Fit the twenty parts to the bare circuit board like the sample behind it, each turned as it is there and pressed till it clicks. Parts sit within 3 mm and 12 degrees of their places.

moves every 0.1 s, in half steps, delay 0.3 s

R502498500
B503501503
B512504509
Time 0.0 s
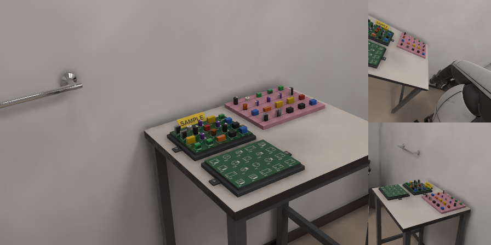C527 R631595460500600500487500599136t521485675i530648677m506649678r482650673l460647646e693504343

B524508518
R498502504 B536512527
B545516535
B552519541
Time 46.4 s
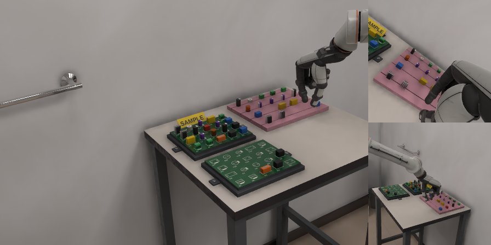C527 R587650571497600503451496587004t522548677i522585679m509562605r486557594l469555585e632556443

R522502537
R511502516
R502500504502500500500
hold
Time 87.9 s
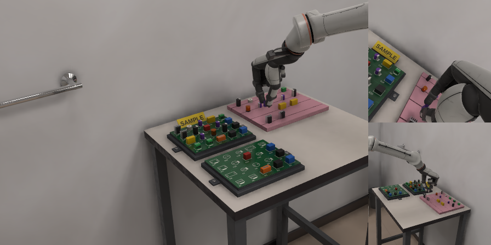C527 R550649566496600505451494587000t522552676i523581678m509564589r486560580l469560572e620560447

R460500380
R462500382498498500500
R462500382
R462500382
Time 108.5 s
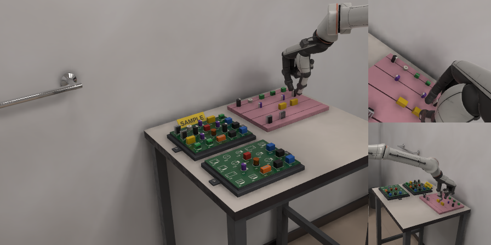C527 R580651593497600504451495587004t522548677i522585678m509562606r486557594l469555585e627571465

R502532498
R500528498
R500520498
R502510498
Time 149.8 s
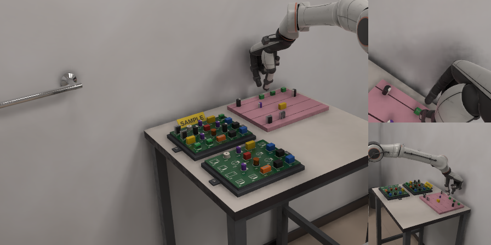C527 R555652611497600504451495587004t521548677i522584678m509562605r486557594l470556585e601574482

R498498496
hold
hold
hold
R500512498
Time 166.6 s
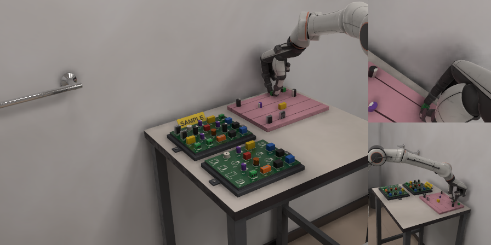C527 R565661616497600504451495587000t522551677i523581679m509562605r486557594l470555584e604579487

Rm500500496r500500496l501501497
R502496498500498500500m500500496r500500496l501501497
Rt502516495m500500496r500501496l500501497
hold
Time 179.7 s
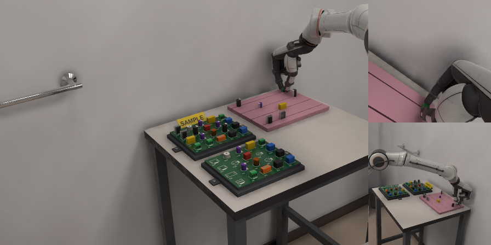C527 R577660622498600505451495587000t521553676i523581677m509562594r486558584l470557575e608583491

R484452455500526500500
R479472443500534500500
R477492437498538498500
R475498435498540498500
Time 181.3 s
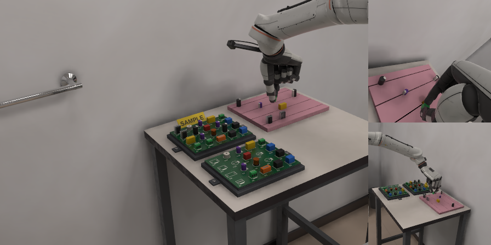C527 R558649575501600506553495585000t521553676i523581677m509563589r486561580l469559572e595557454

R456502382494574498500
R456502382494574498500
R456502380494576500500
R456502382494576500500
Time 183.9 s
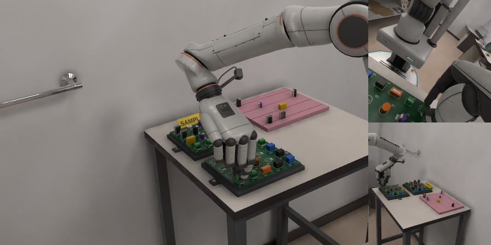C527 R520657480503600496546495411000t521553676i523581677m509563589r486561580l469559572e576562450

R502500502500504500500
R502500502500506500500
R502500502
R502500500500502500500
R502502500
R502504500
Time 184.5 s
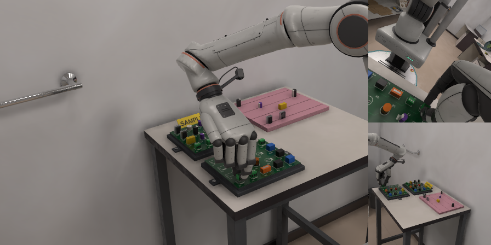C527 R520657480503600496544495410000t521553676i523581677m509563589r486561580l469559572e577562450

R504504500
R504502500
R502500500
R502500500
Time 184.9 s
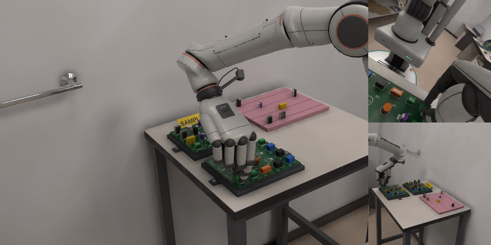C527 R520658481503600496543495410000t521553676i523581677m509563589r486561580l469559572e576563450

hold
hold
Rt503520493i503481493m500501500
Rt505534485i506468485m500500501r500500501l501500501
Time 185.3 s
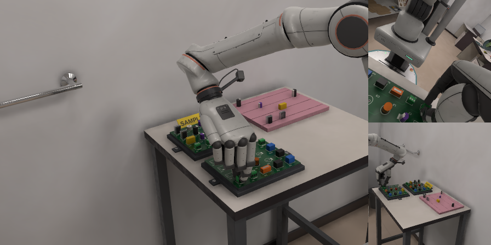C527 R520658480503600496543495410000t521553676i523581677m509563589r486561580l469559572e576563450

R502502500t506544478i508459478r499500500
R502508500i509458478
R502510500i508457477m500501499l500500499
R502514502t507542479r500501499
R502518502
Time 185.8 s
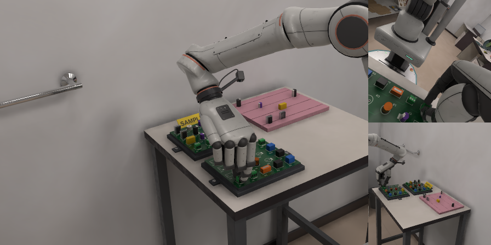C527 R520659481503600496543495410000t521555675i524581677m509563590r486560581l469559573e576563450

R502520502
R502522502
R502520502
R504514500
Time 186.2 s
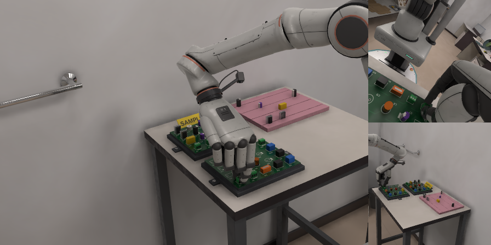C527 R520659481503600496543495410000t521556675i523581677m509564589r486561580l469559572e576563451

R504508500
R504500500
R504494498
R504492498
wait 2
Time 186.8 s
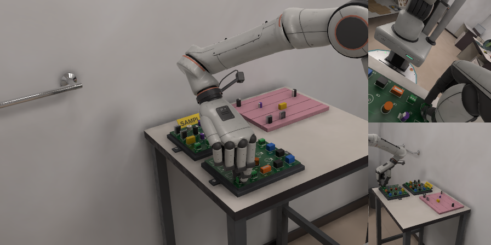C527 R520659481503600496543495410000t521555675i523581677m509564589r486561580l469559572e576563451

R504496500t503523491i504477491
Rt501500500i500499500
Rt500499500i500501500
R504498500t500499500i500501500
Rt501499499i500502499
Rt501498499i500502499
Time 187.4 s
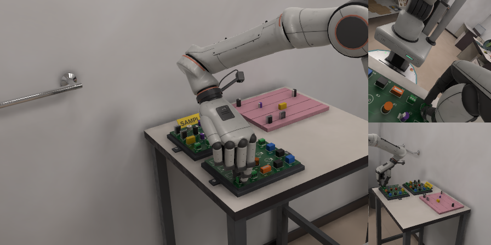C527 R520659481503600496543495410000t521554675i523582678m509564589r486561580l469559572e576563450

R502494498t501500499i500501499
R502478500t500496501i499502501m499498517r500496514l501496512
R502462504500496500500t500502500i499498500m499498516r500496513
R509460524500480500500t502515496i502485495m500499509r500498508l501498507
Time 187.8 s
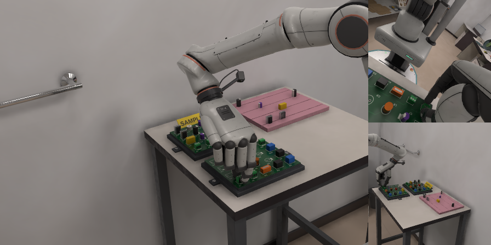C527 R520659481503600496543495410002t521551675i523584677m509564589r486561580l469559572e576563450

R514470545500460500500t500498501i500501500m500500504r500500503l501500503
R519486569500444500500t501506498i501493498m500500499r500500499l501501499
R522498581500434498500t499490503i498508503m500500502r500500502l501500502
R524500585500428498500t500502500i500499500m500500499r500500501l501500500
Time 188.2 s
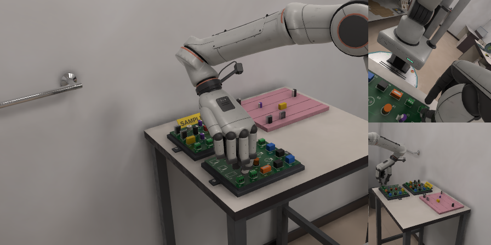C527 R521652483503600496549495413000t522554675i523581676m509562604r486557592l469555583e577562450

R524500587502426498500t499493502i499507502m500500502r500500502l500500502
R524500587504426498500l500500501
R524500587504426498500
R524498589504426500500
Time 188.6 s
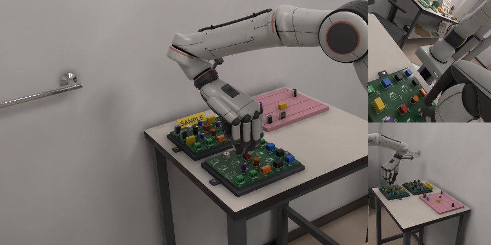C527 R525651499504600496583495445000t522552676i523581677m509562604r486557593l470555584e572566453

R524498587504426500500
R526496589504426500500
R524498587504426500500
R524498589504426502500
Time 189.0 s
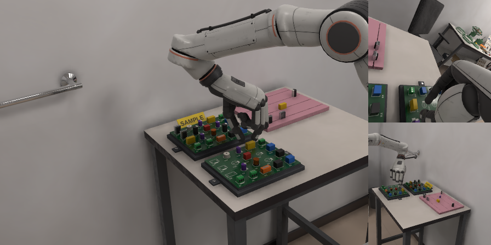C527 R531651518505600499600495496003t521549676i522585678m509562606r486557594l470555585e574565452

R524498587504426502500
R526496587504426502500
R526496587504426502500
R526496585504426502500
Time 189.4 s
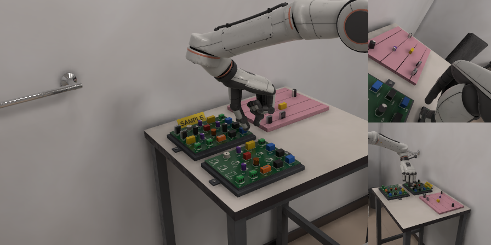C527 R536651537505600501587495549004t521548676i522585678m509562606r486557594l470555585e581560450

R524496585504426504500
R524498583502430504500
R524496581504432504500
R519496567504444504500
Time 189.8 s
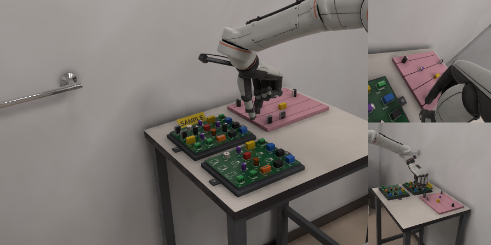C527 R541651557503600503548496588004t521548676i522585678m509562606r486557594l470555585e592555448

R517494553504456504500
R514496547504462504500
R516496547504462504500
R514498545502464504500
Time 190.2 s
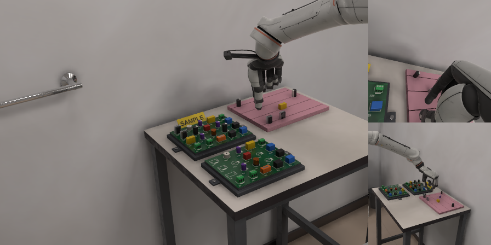C527 R546651573501600503501497600004t521548676i522585678m509562606r486557594l470555585e598555452

R514496545502464504500
R512498541502466502500
R512500535502472502500
R509502530502478504500
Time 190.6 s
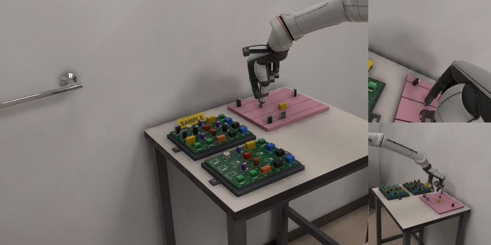C527 R549651583499600504473496596004t521548676i522585678m509562606r486557594l470555585e600558458

R505502516502486504500
hold
hold
hold
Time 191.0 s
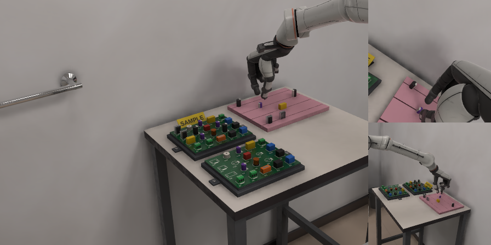C527 R551651591498600504452496588004t521548676i522585678m509562606r486557594l470555585e601562466

R500510500
R500524500
R500532500
R502530498
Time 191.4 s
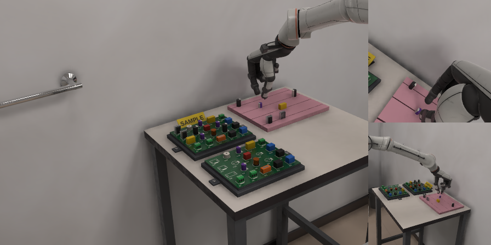C527 R551651592497600504450495587004t521548676i522585678m509562606r486557594l470555585e602562467

R502524498
R502518498
hold
R500500498
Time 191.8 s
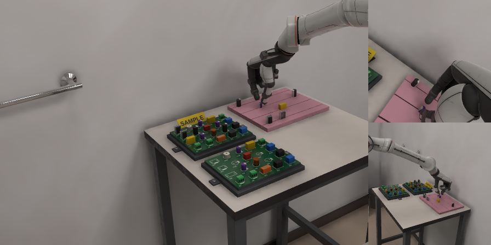C527 R551657592497600504450495587004t521548676i522585678m509562606r486557594l470555585e601563468

hold
Rt500502500i500499500
Rt500504500i500497500
hold
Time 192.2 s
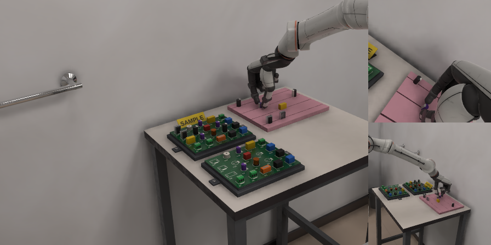C527 R551660592497600504451495587004t521548676i522585678m509562606r486557594l470555585e601563469

Rt500504500i500497500
Rt500501500i500499500
Rt501505498i501495498m500500497r500500497l500500498
Rt501509497i502491497m500499495r500500496l501500496
Rt501510497i502491497r500500496l501501496
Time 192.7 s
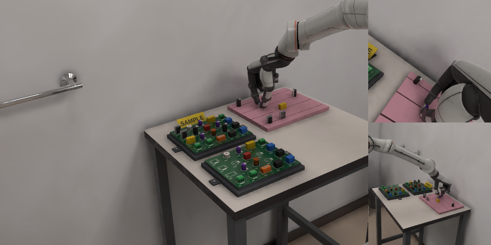C527 R551660592497600504451495587000t521551677i522583678m509562606r486557594l470555585e601563469

Ri501491497m500500495r500500496l501501496
Rm500500495r500500496l501501496
Rr500501496
Rm500500496r500501496l500501497
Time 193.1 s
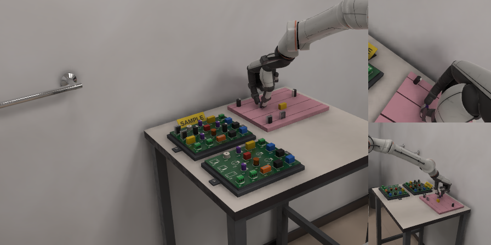C527 R551660592497600504451495587000t522552676i523582677m509561602r486557590l470556581e601563469

Rm500500496r500501496l500501497
hold
Rm500500496r500501496l500501497
hold
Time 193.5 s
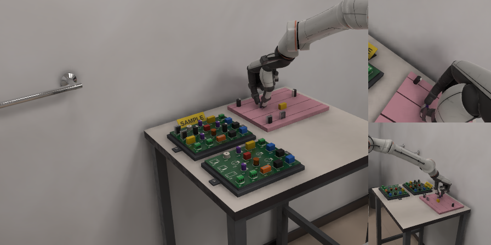C527 R551660592497600504451495587000t522552676i523582677m509562597r486558585l470557577e601563469

R500498498m500501496r499502498l500501498
hold
Rm500502498r499502499l500501499
hold
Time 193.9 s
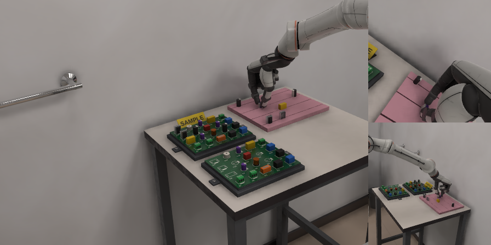C527 R551660592497600504451495587000t522552676i523582677m509562592r486559581l469558573e601563469

hold
R502482498
R502464498500502500500
R500448490500510500500
R497446480500520500500
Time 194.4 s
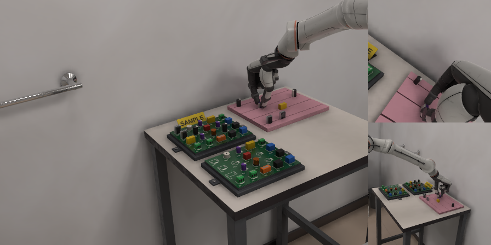C527 R551660592497600504451495587000t522552676i523582677m509564589r485561580l469560572e601563469

R497464470500530498500
R496484466500536498500
R494496462498538498500
R494496462500538498500
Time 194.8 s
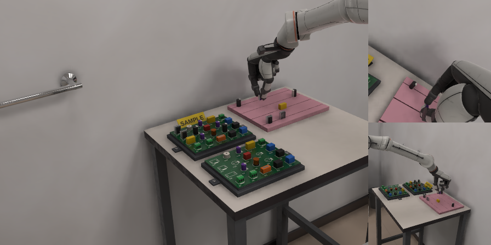C527 R550651590497600505457494590000t522552676i523582677m509564589r485561580l469560572e601560464

R494498460500542498500
R494500458500544498500
R492500456500548498500
R491500446498556498500
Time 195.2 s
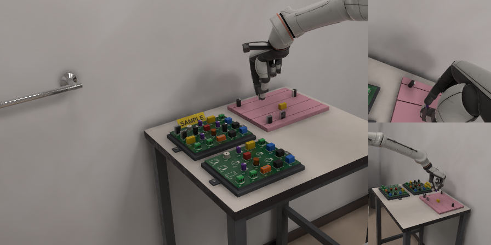C527 R549648583498600505484495599000t522552676i523582677m509564589r485561580l469560572e600557456

R491500438498566498500
R491498434498572496500
R489500434498574496500
R489502432498572496500
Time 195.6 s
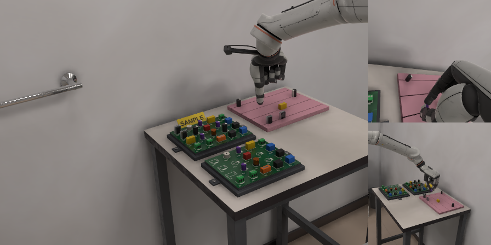C527 R547649573499600505521495598000t522552676i523582677m509564589r485561580l469560572e597555451

R491502432496572498500
R491502432496572498500
R491502432496572498500
R489502432496572498500
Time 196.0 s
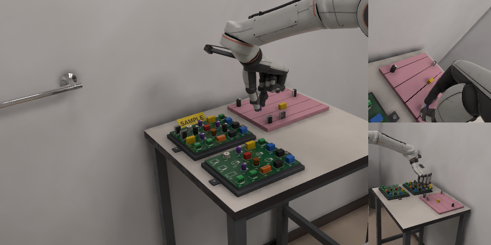C527 R545648559502600506568495573000t522552676i523582677m509564589r485561580l469560572e589558451

R491502434494572498500
R491502434494572498500
R491504434496572500500
R491504432496572500500
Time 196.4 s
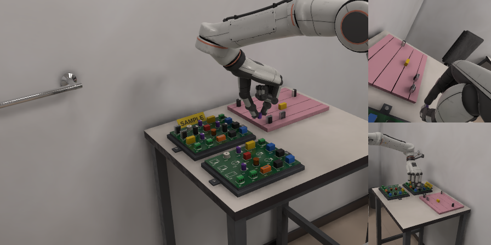C527 R542648545504600504596495528000t522552676i523582677m509564589r485561580l469560572e580563456

R493502432496574500500
R493502434496572500500
R493502434496570502500
R493504440494564502500
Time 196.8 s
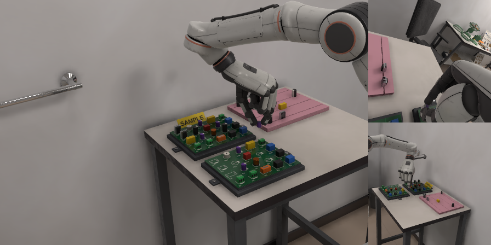C527 R540648531505600501596496474000t522552676i523582677m509564589r485561580l469560572e575569461

R496506450494554502500
R498520466496538500500
R501532478498524502500
R501532488
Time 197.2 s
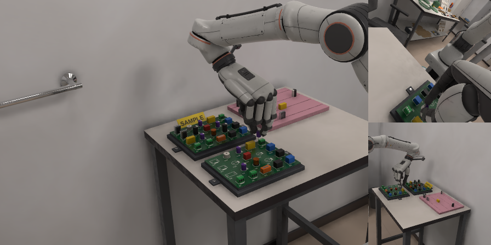C527 R537648518504600499572496430000t522552676i523582677m509564589r485561580l469560572e576569462

R502522494
R502510498
R502502500498500500500
hold
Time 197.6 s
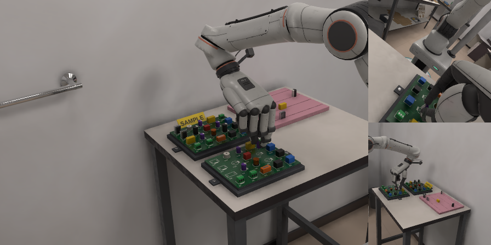C527 R537654513504600497556496417000t522552676i523582677m509564589r485561580l469560572e578568463

hold
R502500498
R502502498500498502500
R502502498
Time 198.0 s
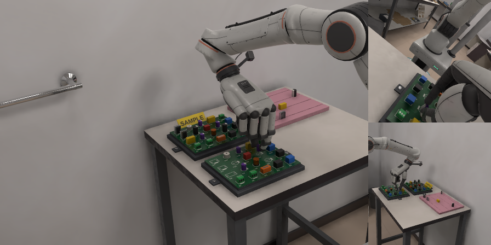C527 R537656512504600496556495418000t522552676i523582677m509564589r485561580l469560572e577569463

R504502500
R504504500
R502504500
R502504500
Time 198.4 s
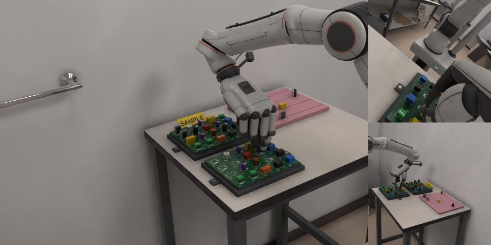C527 R537656512503600496557495418000t522552676i523582677m509564589r485561580l469560572e577569463

R502502500
hold
R502500498
hold
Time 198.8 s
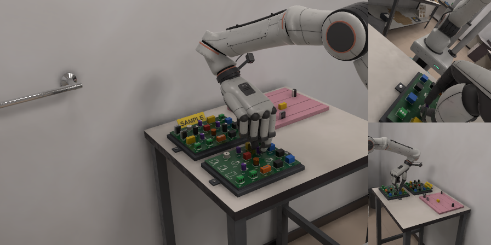C527 R537657512503600496557495418000t522552676i523582677m509564589r485561580l469560572e577569463

hold
R502498500t501513496i502488496m500499501l501499501
Rt502524491i504477491m500499502r500500501
R502502500t503534485i506468485
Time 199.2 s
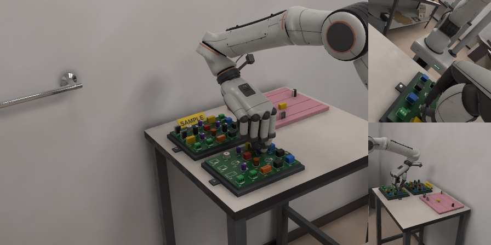C527 R537658512503600496557495418000t522552676i523582677m509564589r485561580l469560572e577569463

R502506500i506467485m499500500
R502508500m500501499r500501499
R502512500l500501499
R502514500
